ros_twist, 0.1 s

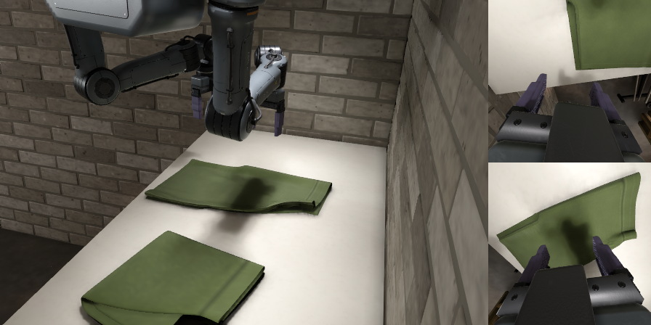R 430 -61 182, 0 0 -100, 9 -100 0, 79. L 431 170 183, 0 0 -100, -100 0 0, 78. Base. Camera -612 -749 658, 73 53 -43, 60 -80 3

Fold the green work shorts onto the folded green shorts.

right_twist: {linear: {x: 0.000, y: 0.000, z: 0.000}, angular: {x: 0.00, y: 0.00, z: 0.00}}
right_gripper: {position: 0.079}
left_twist: {linear: {x: 0.000, y: 0.000, z: 0.000}, angular: {x: 0.00, y: 0.00, z: 0.00}}
left_gripper: {position: 0.078}
cmd_vel: {linear: {x: -0.057, y: 0.182}, angular: {z: -0.51}}
